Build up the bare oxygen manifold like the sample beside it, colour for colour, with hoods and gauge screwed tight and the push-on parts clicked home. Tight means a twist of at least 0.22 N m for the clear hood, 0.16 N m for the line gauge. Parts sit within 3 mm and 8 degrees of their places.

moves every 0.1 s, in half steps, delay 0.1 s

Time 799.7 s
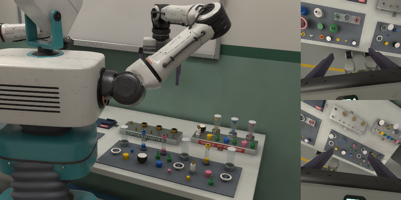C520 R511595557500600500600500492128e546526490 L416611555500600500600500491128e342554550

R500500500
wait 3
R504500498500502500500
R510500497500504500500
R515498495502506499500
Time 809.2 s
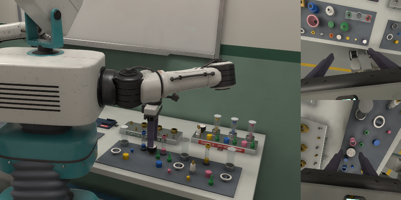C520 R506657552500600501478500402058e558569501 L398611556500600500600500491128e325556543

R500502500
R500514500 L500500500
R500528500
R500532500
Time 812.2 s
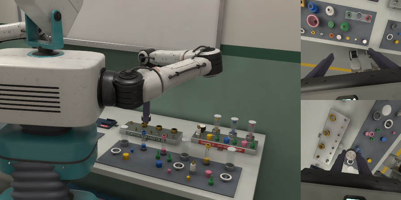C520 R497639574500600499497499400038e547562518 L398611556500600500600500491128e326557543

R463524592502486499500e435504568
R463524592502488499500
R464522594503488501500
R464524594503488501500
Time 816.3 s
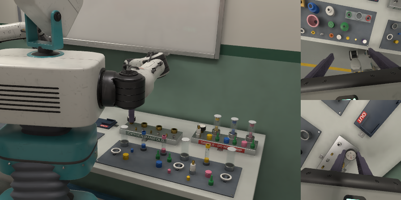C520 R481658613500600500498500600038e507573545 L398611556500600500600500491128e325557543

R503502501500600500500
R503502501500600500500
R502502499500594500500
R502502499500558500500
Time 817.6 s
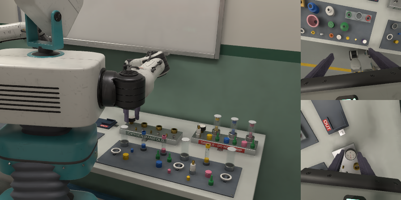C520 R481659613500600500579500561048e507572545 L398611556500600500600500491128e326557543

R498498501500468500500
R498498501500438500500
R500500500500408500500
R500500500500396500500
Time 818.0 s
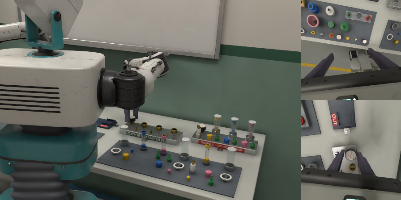C520 R481658613500600500553500585048e507573545 L398611556500600500600500491128e325557543

R500500500500394500500
R500500500500392500500
R500500500501392502500
R500500500501394502500
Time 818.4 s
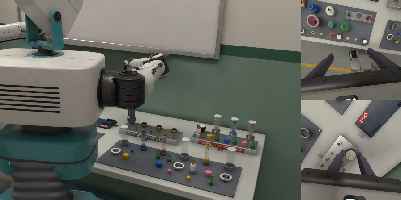C520 R481658613500600500474500597048e507574545 L398611556500600500600500491128e325557543

R500500500500394500500
R500500500500392500500e496498502
R500500500502392499500
R500500500502394499500
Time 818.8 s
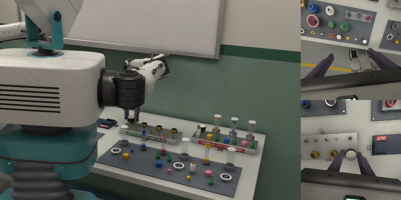C520 R481659613500600500412500548048e507574544 L398611556500600500600500491128e325557543

R500500500500394500500
R500500500500392500500
R500500500500392500500
R500500500500394500500
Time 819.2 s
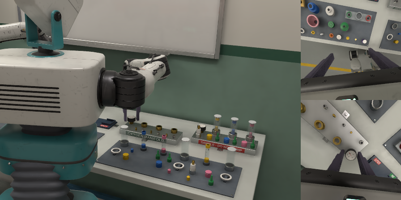C520 R481658613500600500409500459048e508575544 L398611556500600500600500491128e325557543

R500500500500394500500
R500500500500392500500
R500500500500392500500
R500500500500394500500
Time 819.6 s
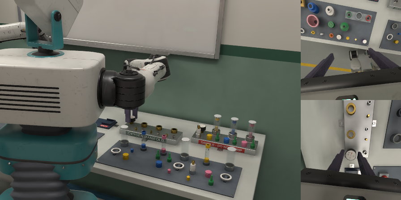C520 R481658613500600500468500405048e508576544 L398611556500600500600500491128e325557543

R500502500500394500500
R500500500500394500500
R500500500500392500500
R500500500500392500500
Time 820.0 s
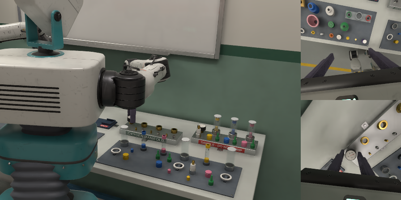C520 R481658613500600500547500412048e509577544 L398611556500600500600500491128e325557543

R500500500500394500500
R500500500500394500500
R500500500500392500500
R500500500500392500500
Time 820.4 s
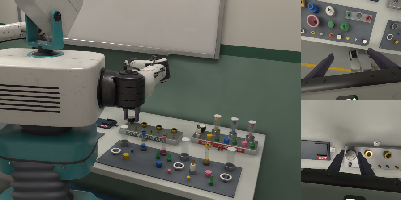C520 R481658613499600500597500474048e509578544 L398611556500600500600500491128e325557543

R500500500500400500500
R500500500500438500500
hold
hold
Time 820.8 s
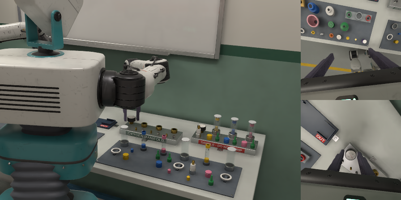C520 R481658613499600500598501521048e508578544 L398611556500600500600500491128e325557543

R500500500502500499487
hold
hold
hold
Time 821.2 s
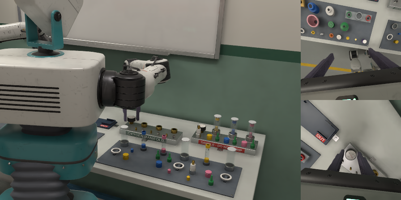C520 R481658613500600500598500522039e509578544 L398611556500600500600500491128e325557543

R500500500500508500500
R500500500498544501500e493494504
R500500500498582501495
R501500502500600500500
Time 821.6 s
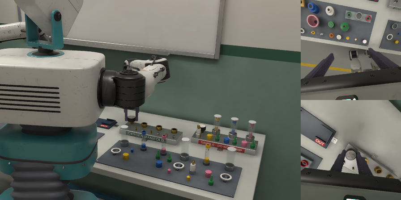C520 R481658613500600500600500499038e508577544 L398611556500600500600500491128e325557543

R501500502500602500500
R501500502500602500500
R501500502500602500500
R501500502500602500500
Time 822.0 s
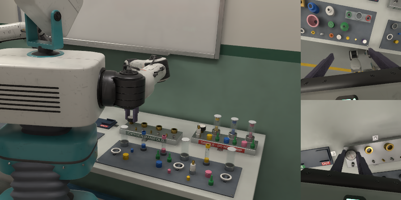C520 R481659613500600500570500429038e508577544 L398611556500600500600500491128e325557543

R502500499500602500500
R502500499500602500500
R502500499500602500500
R502500499500602500500
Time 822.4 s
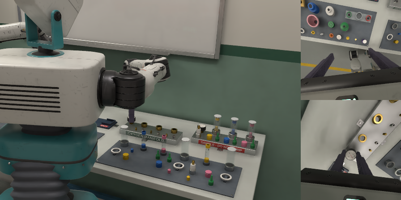C520 R481659613500600500500500400038e509577544 L398611556500600500600500491128e325557543

R502500499498604501500
R502500499500604500500e496492504
R502500499500602500500
R502500499498602501500
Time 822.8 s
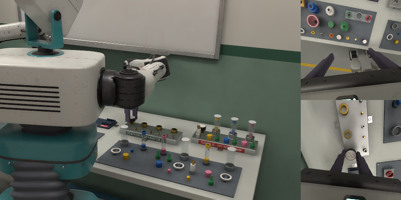C520 R481659613500600500429500429038e508576544 L398611556500600500600500491128e325557543

R502500499498602501500
R502500499500602500500
R502500499500602500500
R500500500500602500500
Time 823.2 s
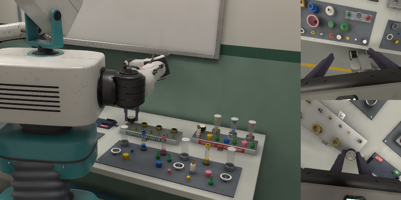C520 R481659613500600500400500499038e508575544 L398611556500600500600500491128e325557543

R500500500500604500500
R500500500500604500500
R500500500500602500500
R500500500500602500500
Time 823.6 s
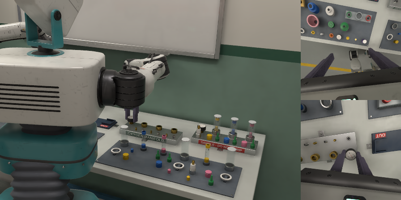C520 R481659613500600500429500570038e507575544 L398611556500600500600500491128e325556543

R500500500500602500500e498492501
R500500500500602500500
R500500500500602500500
R500500500500602500500
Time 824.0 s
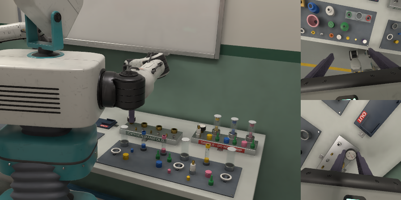C520 R481659613500600500508500600038e507573545 L398611556500600500600500491128e326557543

R500500500500602500500
R500500500500602500500
R500500500500596500500
R500500500500560500500
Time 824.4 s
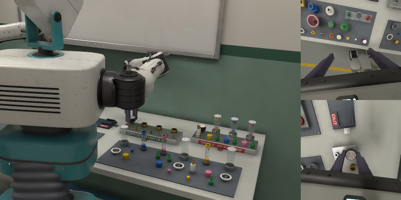C520 R481659613500600500569500573038e507573545 L398611556500600500600500491128e326557543

hold
hold
R500500500500500500500
hold
R500500500500500500510
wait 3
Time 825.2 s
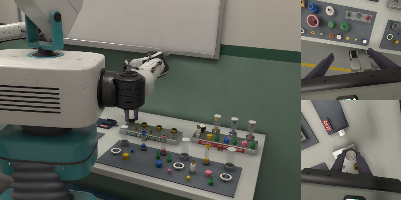C520 R481659613500600500580500560038e507573545 L398611556500600500600500491128e326557543

hold
hold
R500500500500492500500
R500500500500454500500
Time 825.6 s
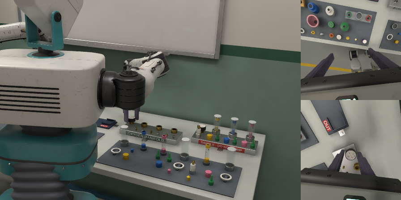C520 R481659613500600500580500560048e507573545 L398611556500600500600500491128e326557543

R500500500500414500500
R500502500500394500500
R500500500500390500500
R500500500500390500500
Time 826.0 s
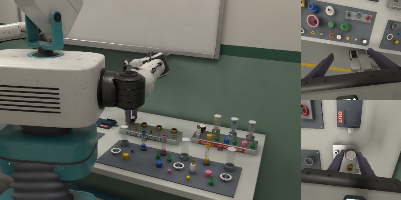C520 R481659613500600500537500593048e507574545 L398611556500600500600500491128e326557543

R500500500500392500500
R500500500501392502500e501498502
R500500500501390502500
R500500500502390499500
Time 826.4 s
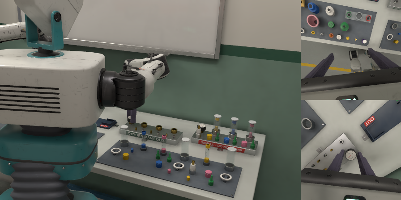C520 R481659613500600500456500590048e507574545 L398611556500600500600500491128e326557543

R500502500502390499500
R500500500500390500500
R500500500500390500500
R500500500500392500500
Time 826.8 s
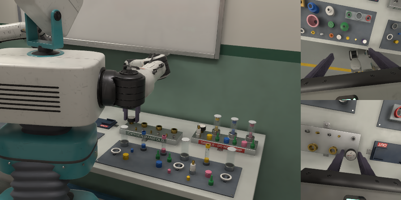C520 R481659613500600500404500527048e508575544 L398611556500600500600500491128e325557543

R500500500500392500500
R501500502500390500500
R500500500500390500500
R499500498500390500500
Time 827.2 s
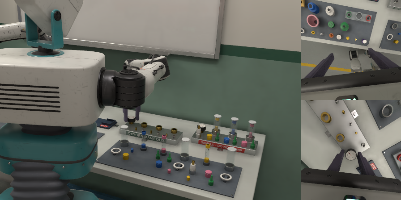C520 R481659613500600500415500447048e508576544 L398611556500600500600500491128e325557543

R500500500500390500500
R500500500500392500500
R498500501500392500500
R500500500500390500500
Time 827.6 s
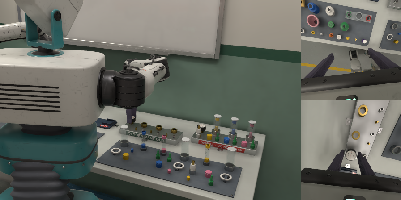C520 R481659613500600500482500402048e508577544 L398611556500600500600500491128e325557543

R500500500500390500500
R500500500500390500500
R500500500500390500500
R502500499500392500500
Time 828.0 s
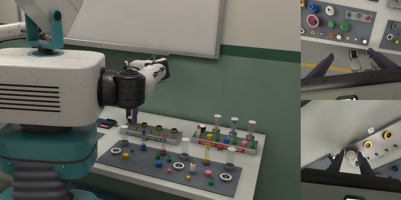C520 R481659613500600500561500421048e508577544 L398611556500600500600500491128e325557543

R502500499500392500500
R500500500500390500500
R500500500500398500500
R500500500500438500500
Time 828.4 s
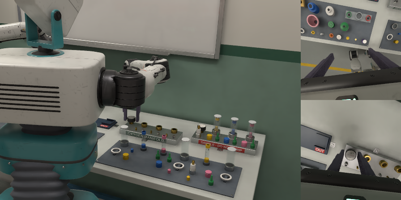C520 R481659613500600500600500502048e509578544 L398611556500600500600500491128e325557543

R500500500500478500500
hold
R498500501500500500487
hold
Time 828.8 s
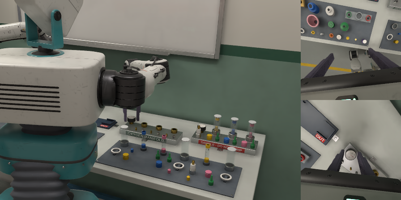C520 R481659613500600500598500521048e508578544 L398611556500600500600500491128e325557543

R500500500
hold
hold
hold
R500500500500508500495
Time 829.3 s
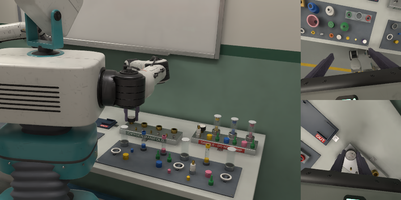C520 R481659613500600500598500521039e508578544 L398611556500600500600500491128e325557543

R500500500500548500500
R500500500500588500500e502494499
R500500500500606500500
R500500500500608500500
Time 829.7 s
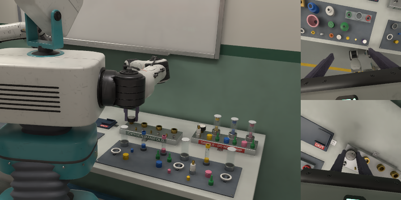C520 R481659613500600500597500476038e508578544 L398611556500600500600500491128e325557543

R500500500500610500500
R500500500500610500500
R500500500500610500500
R500500500500610500500
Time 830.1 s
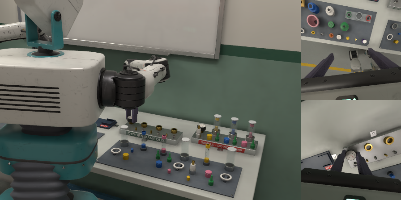C520 R481659613500600500556500417038e509577544 L398611556500600500600500491128e325557543

R500500500500610500500e498492501
R500500500498610501500
R500500500498608501500
R500500500500608500500
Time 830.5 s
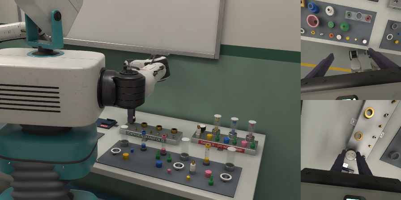C520 R481659613500600500476500403038e508576544 L398611556500600500600500491128e325557543

R500500500500610500500
R500500500500610500500
R500500500500610500500
R500500500500610500500
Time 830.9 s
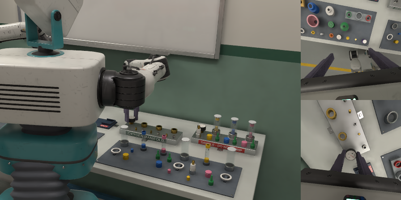C520 R481659613500600500408500462038e508576544 L398611556500600500600500491128e325557543

R500500500500610500500
R500500500500610500500
R500500500500610500500e496492502
R500500500501610502500
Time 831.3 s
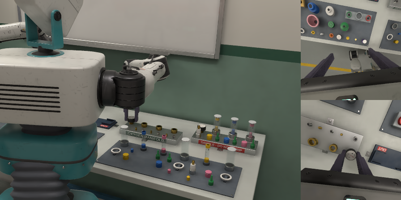C520 R481659613500600500410500543038e507575544 L398611556500600500600500491128e325557543

R500500500501608502500
R500500500500608500500
R500500500500610500500
R500500500501610502500
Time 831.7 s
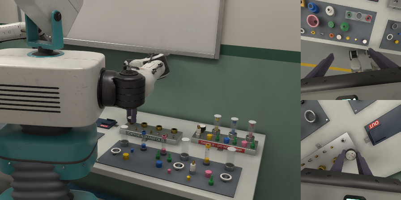C520 R481659613500600500461500592038e507574545 L398611556500600500600500491128e325557543

R500500500500610500500
R500500500500610500500
R500500500500610500500
R500500500500602500500
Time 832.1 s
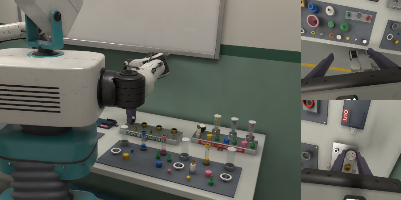C520 R481659613500600500543500590038e507574545 L398611556500600500600500491128e325557543

R500500500500564500500
hold
hold
hold
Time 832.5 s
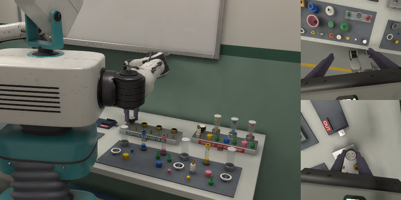C520 R481659613500600500580500559038e507573545 L398611556500600500600500491128e325557543

R500500500500500500510
hold
hold
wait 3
R500500500500476500500e500494500
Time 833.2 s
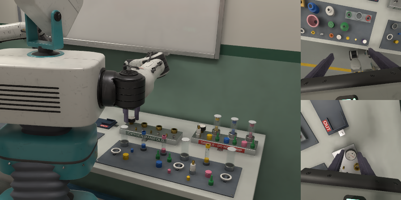C520 R481659613500600500580500559048e507573545 L398611556500600500600500491128e325557543

R500500500500430500500
R500500500500400500500
R500502500500392500500
R500500500500390500500
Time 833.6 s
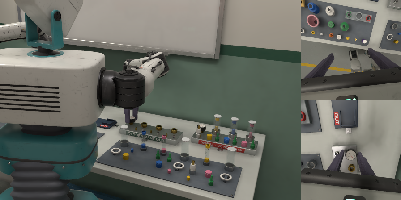C520 R481659613500600500546500589048e507573545 L398611556500600500600500491128e325557543

R500500500500390500500
R502500499500392500500
R502500499500392500500
R500500500500390500500
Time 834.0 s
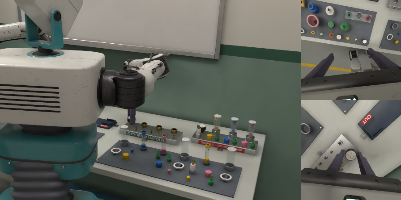C520 R481659613500600500466500594048e507574545 L398611556500600500600500491128e325557543

R498500501501390502500
R501500502501390502500
R500500500502390499500
R500500500502392499500
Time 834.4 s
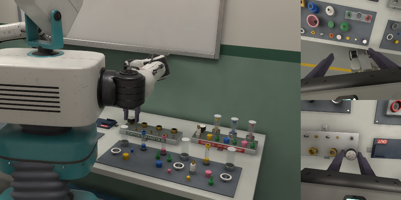C520 R481659613499600500407500537048e508575544 L398611556500600500600500491128e325557543

R500500500500392500500
R500500500500390500500
R498500501500390500500
R500500500500390500500
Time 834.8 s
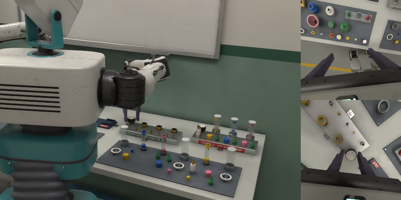C520 R481659613500600500410500456048e508576544 L398611556500600500600500491128e325557543

R500500500500390500500
R500500500500392500500
R500500500500392500500
R500500500500390500500
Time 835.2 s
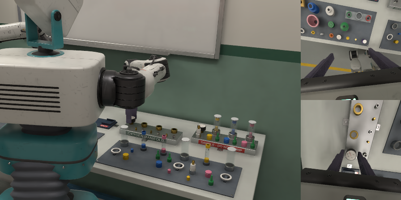C520 R481659613500600500472500404048e508577544 L398611556500600500600500491128e325557543

R500500500500390500500
R500500500500390500500e498494501
R500500500500390500500
R500500500500390500500
